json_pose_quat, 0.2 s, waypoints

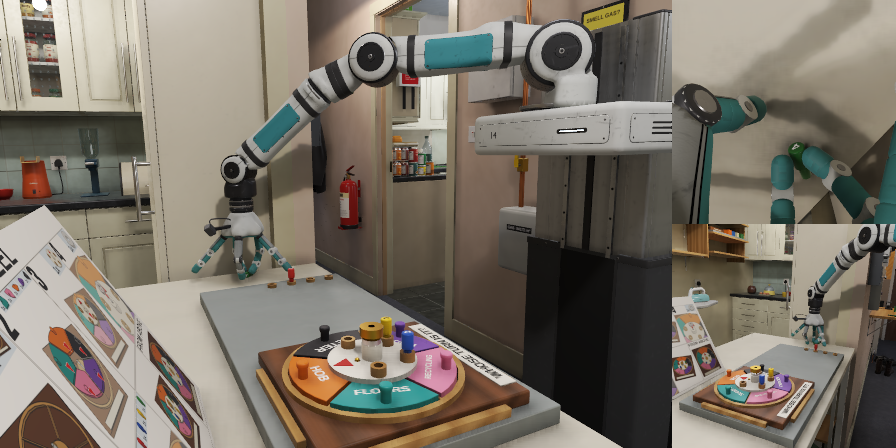R 596 -440 26, 0 0 -100, -42 -91 0, 38, tips 0 -34 147, 113 -37 129, 10 24 146, -13 16 146, -113 -37 129. Base. Camera 827 670 319, -39 -90 -16, -92 40 -3
{"arm": {"position": [0.596, -0.440, 0.026], "rotation": [0.002, -0.976, 0.217, 0.000], "gripper": 0.038, "thumb": [0.000, -0.034, 0.147], "index": [0.113, -0.037, 0.129], "middle": [0.010, 0.024, 0.146], "ring": [-0.013, 0.016, 0.146], "little": [-0.113, -0.037, 0.129]}, "base": [0.000, 0.000, 0.000]}

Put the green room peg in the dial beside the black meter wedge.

{"arm": {"position": [0.597, -0.422, 0.022], "gripper": 0.039, "thumb": [0.000, -0.034, 0.146], "index": [0.113, -0.037, 0.130], "middle": [0.009, 0.023, 0.146], "ring": [-0.014, 0.017, 0.148]}}
